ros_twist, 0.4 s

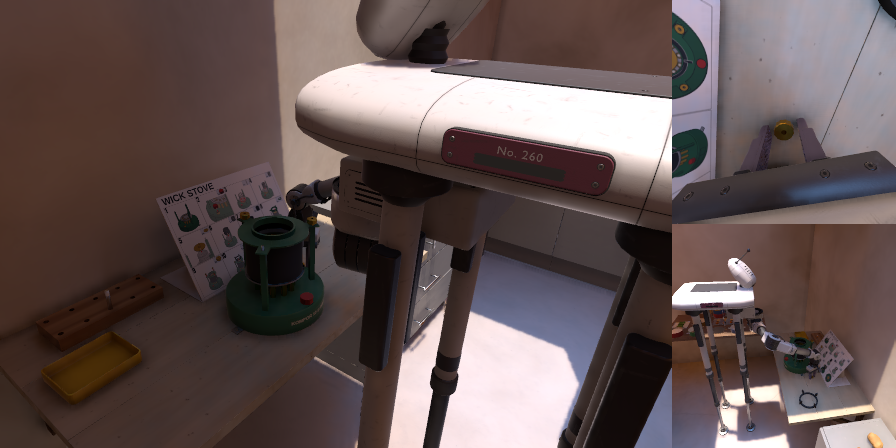R 659 -316 16, 0 -1 -100, -90 -44 0, 36. Base. Camera -98 585 725, 52 -74 -44, -81 -59 3

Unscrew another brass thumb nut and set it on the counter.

twist: {linear: {x: -0.006, y: 0.006, z: 0.167}, angular: {x: 0.00, y: 0.00, z: -0.42}}
gripper: {position: 0.036}
cmd_vel: {linear: {x: 0.000, y: 0.000}, angular: {z: 0.000}}
